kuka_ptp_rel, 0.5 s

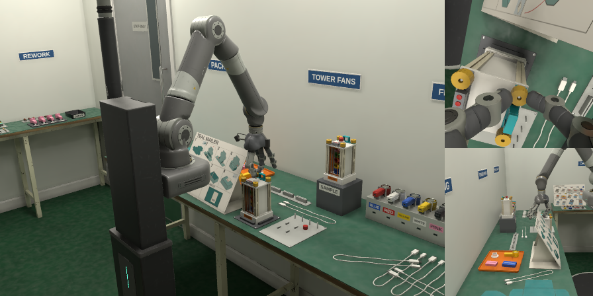R joints -14 28 -7 123 -2 35 -24, 500 56 197, 0 0 -100, 96 27 0, 15, tips 0 -20 175, 30 104 172, 0 19 177, -30 105 171. Torso joints 865. Base. Camera -709 -1259 881, 59 75 -31, 78 -63 -4

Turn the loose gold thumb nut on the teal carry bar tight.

PTP_REL {A1 -3.76, A2 0.41, A3 -4.34, A4 -0.13, A5 4.17, A6 0.46, A7 14.59}
GRIP(0.4)
SET_thumb({thumb_x 0.0, thumb_y 4.6, thumb_z -2.6})
SET_index({index_x 0.0, index_y -8.1, index_z 3.4})
SET_middle({middle_x 0.0, middle_y -7.1, middle_z -4.9})
SET_ring({ring_x 0.0, ring_y -6.0, ring_z 2.6})
